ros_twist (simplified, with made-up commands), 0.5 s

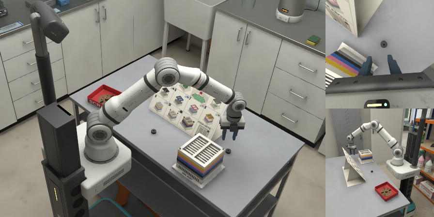R 534 -390 970, 0 0 -100, 72 -70 0, 40. Base. Camera -716 -1026 2283, 58 50 -65, 68 -73 6

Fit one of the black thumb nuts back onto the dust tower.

twist: {linear: {x: 0.034, y: -0.007, z: -0.129}, angular: {x: 0.00, y: 0.00, z: 0.69}}
gripper: {position: 0.040}
cmd_vel: {linear: {x: 0.000, y: 0.000}, angular: {z: 0.000}}
